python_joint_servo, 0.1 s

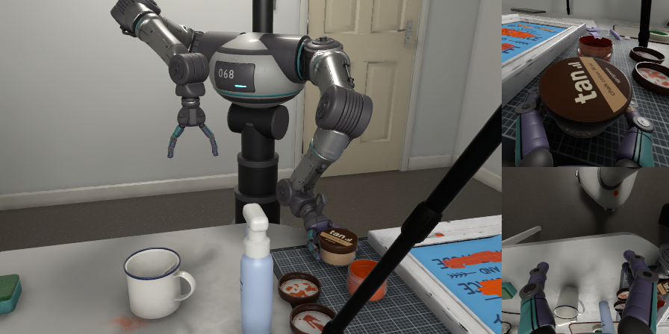R joints 120 4 58 101 116 56 128, 301 17 916, 5 4 -100, -68 73 -1, 82, tips 0 -47 96, 8 46 96, -8 46 97. L joints 79 34 26 109 24 104 82, 283 338 769, 52 78 -34, 83 -56 -1, 80, tips 0 45 96, 8 -46 97, -8 -46 97. Torso joints 302. Camera 997 579 1219, -80 -48 -36, -52 86 0
right.servo_j([2.094, 0.066, 1.006, 1.756, 2.020, 0.977, 2.240])
right.gripper.move(0.082)
right.move_thumb(0.000, -0.047, 0.096)
right.move_index(0.008, 0.046, 0.096)
right.move_middle(-0.008, 0.046, 0.097)
left.servo_j([1.381, 0.592, 0.448, 1.902, 0.420, 1.807, 1.438])
left.gripper.move(0.080)
left.move_thumb(0.000, 0.045, 0.096)
left.move_index(0.008, -0.046, 0.097)
left.move_middle(-0.008, -0.046, 0.097)
torso.move(0.302)

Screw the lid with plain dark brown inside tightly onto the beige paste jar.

right.move_middle(-0.008, 0.047, 0.097)
left.gripper.move(0.081)
left.move_thumb(0.000, 0.047, 0.096)
left.move_index(0.008, -0.045, 0.097)
